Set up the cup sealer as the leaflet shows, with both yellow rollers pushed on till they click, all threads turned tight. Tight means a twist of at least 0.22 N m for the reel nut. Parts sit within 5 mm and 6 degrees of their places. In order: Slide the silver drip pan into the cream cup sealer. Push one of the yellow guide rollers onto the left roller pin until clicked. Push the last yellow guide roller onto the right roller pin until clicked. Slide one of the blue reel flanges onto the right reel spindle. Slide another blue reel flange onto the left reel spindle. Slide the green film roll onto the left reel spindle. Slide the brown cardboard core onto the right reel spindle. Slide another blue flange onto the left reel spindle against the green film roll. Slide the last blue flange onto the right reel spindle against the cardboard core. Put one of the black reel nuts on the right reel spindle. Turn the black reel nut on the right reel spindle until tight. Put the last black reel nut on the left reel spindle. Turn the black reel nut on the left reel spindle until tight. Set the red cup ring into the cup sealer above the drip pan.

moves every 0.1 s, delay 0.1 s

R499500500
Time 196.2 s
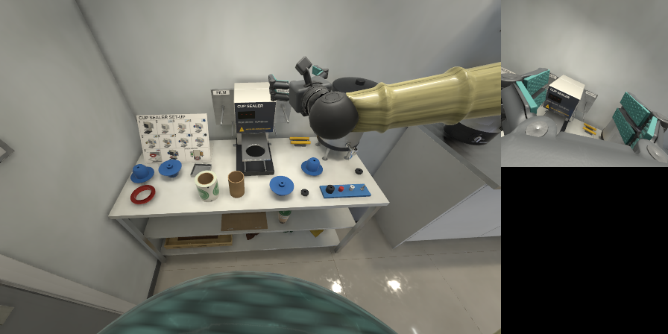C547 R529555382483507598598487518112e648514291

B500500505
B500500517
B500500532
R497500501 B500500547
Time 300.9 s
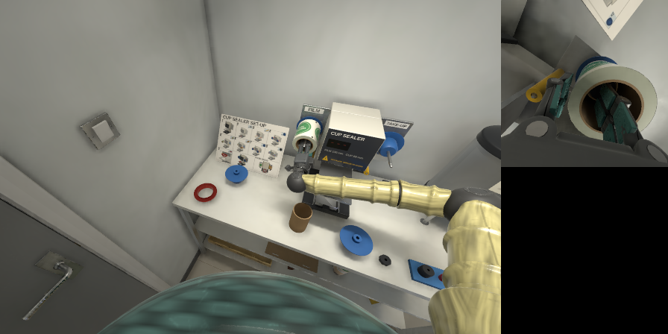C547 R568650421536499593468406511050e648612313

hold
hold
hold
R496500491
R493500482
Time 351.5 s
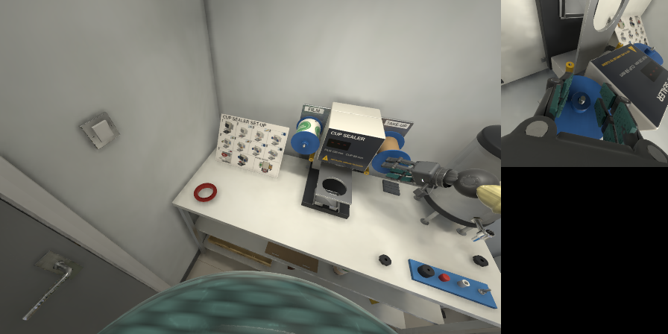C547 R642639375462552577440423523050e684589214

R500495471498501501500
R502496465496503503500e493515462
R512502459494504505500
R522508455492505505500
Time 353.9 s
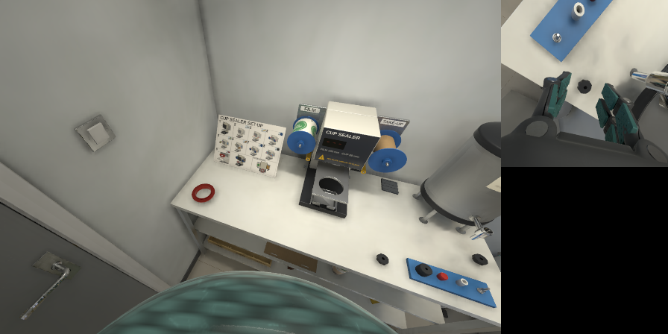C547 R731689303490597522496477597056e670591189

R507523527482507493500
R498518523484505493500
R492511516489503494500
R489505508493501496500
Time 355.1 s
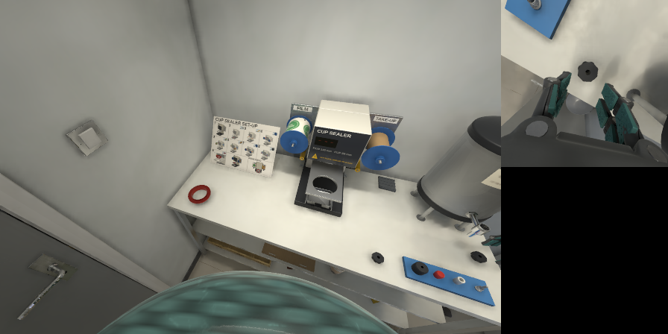C547 R725697312499600502506498600056e664588209

R469519501494490496500
R473524501
R480526501
R486526500
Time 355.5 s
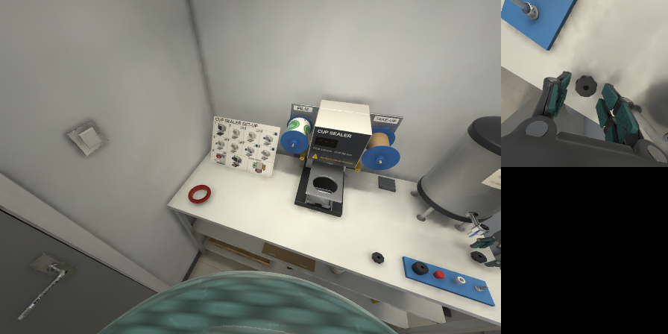C547 R719704312500600500502500600056e665587211

R490522499
R492516497
R493510496
hold
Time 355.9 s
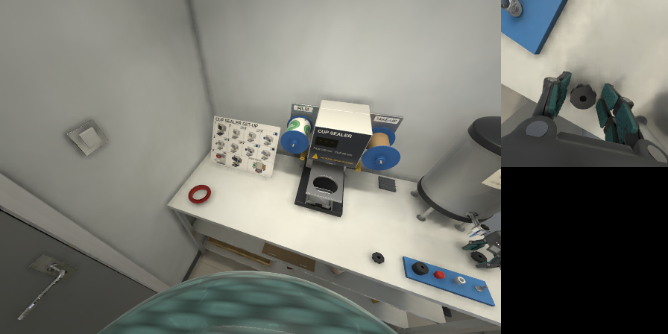C547 R718710312499600500502500600056e666587214

hold
R494505495496495496460
R494505495496495496460
R494504495496495496460
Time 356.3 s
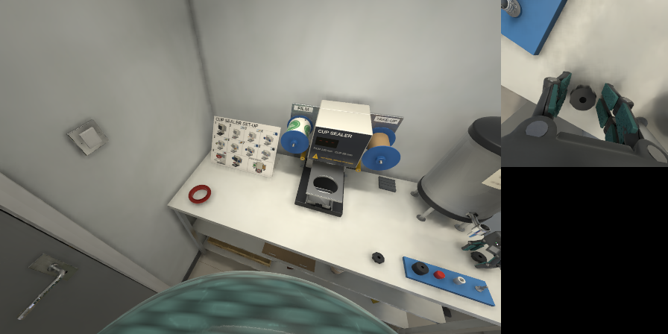C547 R719710312499600500502500600041e666587215

R494504495496495496460
R495504495496495496490
R495504496496495497490
R495504496496495497490
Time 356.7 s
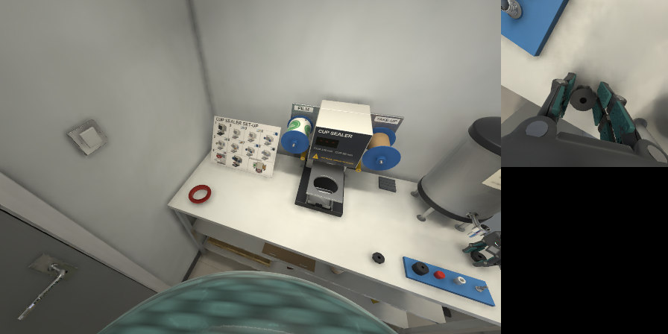C547 R718710312499600500501500600040e666587215

hold
hold
hold
hold
R497504494497496497523
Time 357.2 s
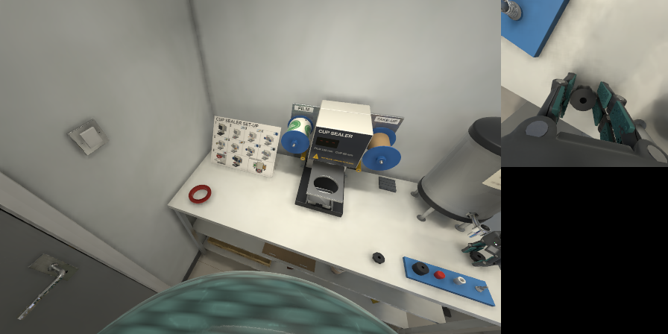C547 R718710313499600499500501600040e667587215

hold
hold
R498504495
R498504495
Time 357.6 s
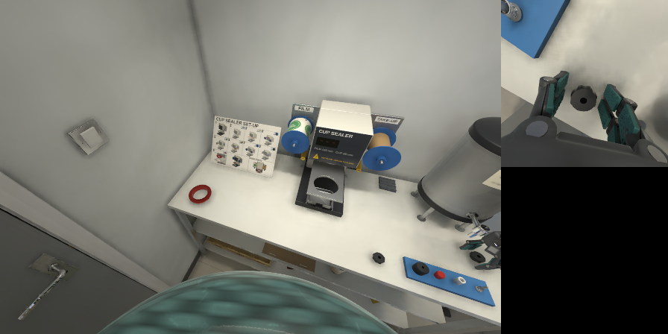C547 R718710312499600500500500600063e667587215

hold
hold
hold
R500499494
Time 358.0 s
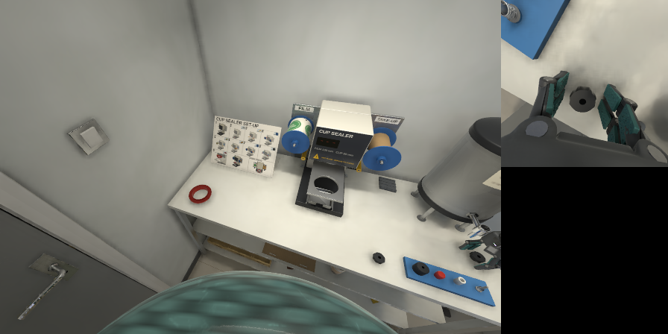C547 R718710313499600500500500600063e668587215

R503492494
R505485493497497497500
R505480493497497497500
R503482495498497497500
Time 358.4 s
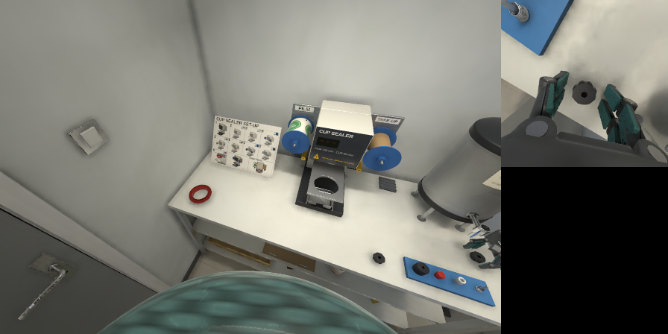C547 R722702311501600499501501600063e667588211

R499490497
R497497498
hold
hold
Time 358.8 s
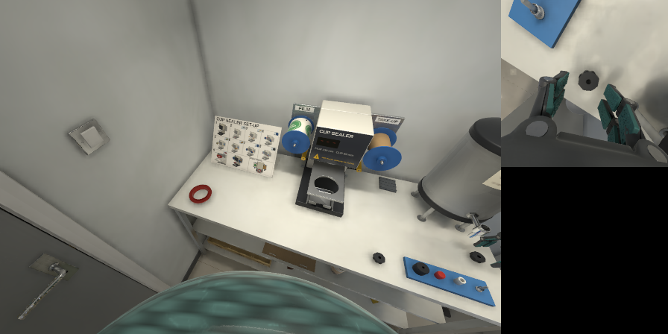C547 R723698311503600499500501600063e667588209

hold
hold
R499497495500504498500
R502492494502509497492
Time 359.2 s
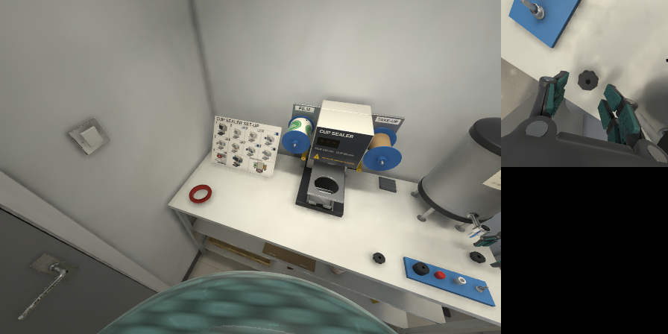C547 R724697311504600500504500600063e667588207

R493498498500509501500
R482507504498508505500
R482512506497505505500
R488513502497501503500
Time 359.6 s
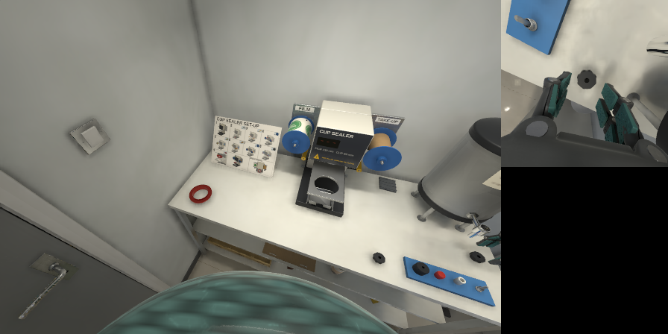C547 R722697312501600500517500598055e667588208

R493510498
hold
R496505497
hold
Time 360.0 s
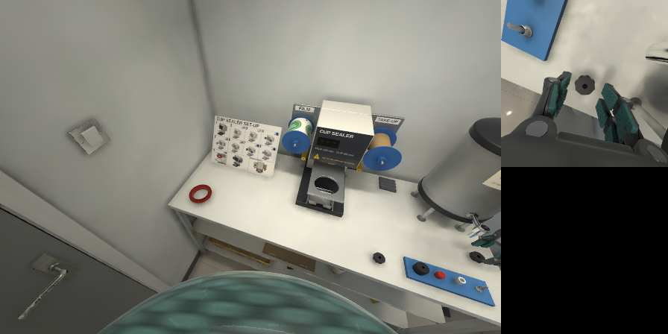C547 R721698312500600500518500598055e668588210

hold
hold
R495508497
R495514497
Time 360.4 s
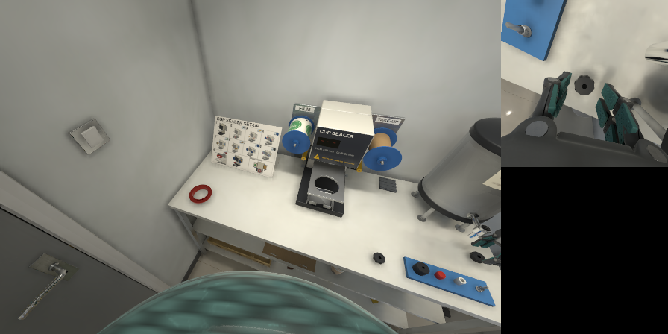C547 R721700312500600500518500598055e668588210

R496517497498498501500
R497518496
R498518496
R500517495
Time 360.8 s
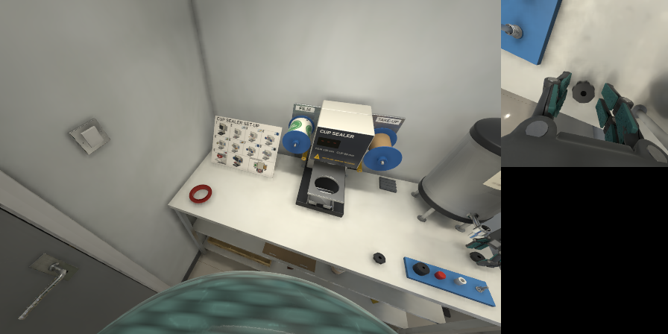C547 R720706313497600500518500598055e669587214

R501515494497497497500
R502511493
hold
hold
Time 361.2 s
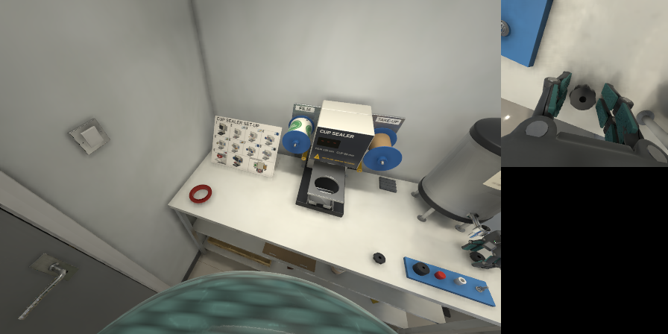C547 R720710313497600500519500598055e669587216

R502502493497496497460
R502503493497496497460
R502503493497496496460
R502503492496496496461
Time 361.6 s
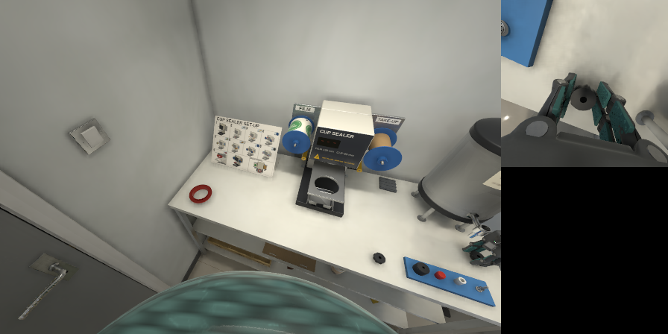C547 R720709313497600501519500598038e669587216

hold
hold
R501495490497497497500
R499487487498497498500
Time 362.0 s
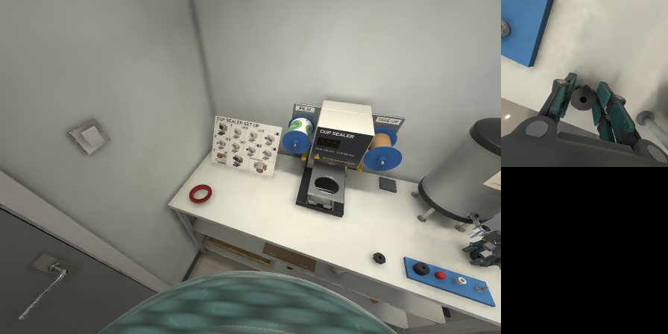C547 R720707312498600500519500598038e669587214

R497482480
R497480473
R494479472e500496498
R490479474498498500500
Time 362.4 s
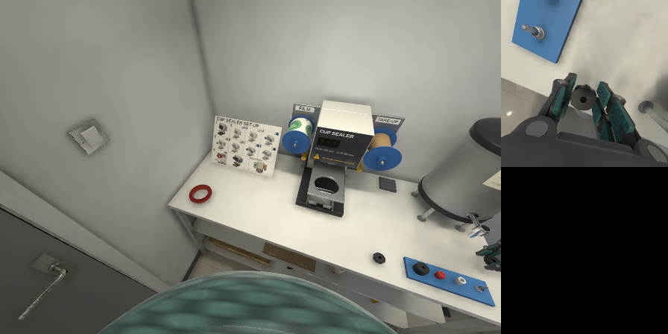C547 R721697303501600500517500599038e666589200

R486479476
R485479478500499502500
R484481482504493500500
R481483486508487497500
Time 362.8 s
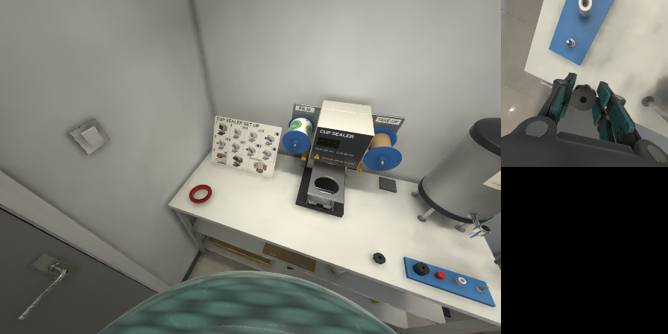C547 R717687293503600502512497599038e661590184

R476485491512483493500
R472487498514481491500
R469488504514480490500
R467489509514481488500
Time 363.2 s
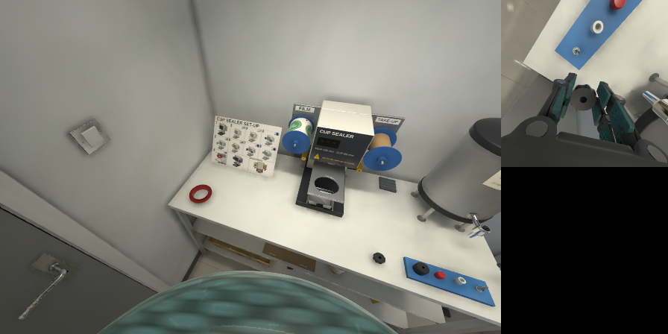C547 R707679291514596524483478596038e653593165

R465490513514481487500
R464491516513482487500
R464492520512483486500
R466494523511483485500
